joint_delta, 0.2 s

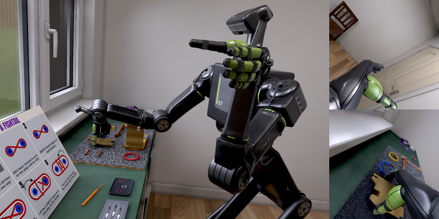R joints 40 11 -1 64 -29 -108 98, 536 -413 26, 8 -3 -100, -36 -93 0, 83, tips 15 -2 126, 24 96 126, 6 96 126, -10 40 66, -21 39 59. L joints 50 16 13 136 -20 -99 96, 456 421 518, 100 6 6, 5 -99 13, 96, tips 15 12 123, 21 -106 124, 4 -106 125, -13 -107 122, -28 -104 102. Torso joints 376. Base. Camera 690 810 515, -37 -90 -24, -93 35 10

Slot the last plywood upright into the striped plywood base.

R500500500501500499500481t501532500i499485502m499485499r500500498l500500498 B500500500
